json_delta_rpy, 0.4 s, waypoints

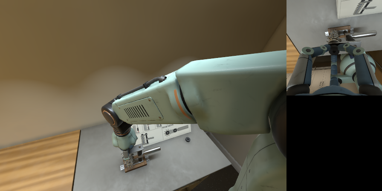R 291 185 1043, -1 0 -100, -60 -80 1, 23, tips 0 -20 145, 17 9 145, -17 9 145. Base. Camera 54 184 1534, 74 -24 -63, -30 -95 0

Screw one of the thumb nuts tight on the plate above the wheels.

{"arm": {"position": {"x": -0.2, "y": -0.1, "z": 0.1}, "rotation": {"roll": 0.0, "pitch": -0.1, "yaw": -2.7}, "grip": 0.18, "thumb": {"thumb_x": 0.0, "thumb_y": -2.7, "thumb_z": 0.3}, "index": {"index_x": 1.6, "index_y": 1.5, "index_z": 0.2}, "middle": {"middle_x": -2.2, "middle_y": 1.1, "middle_z": 0.3}}, "base": {"forward": 0.1, "left": 0.0, "turn_left": 0.0}}
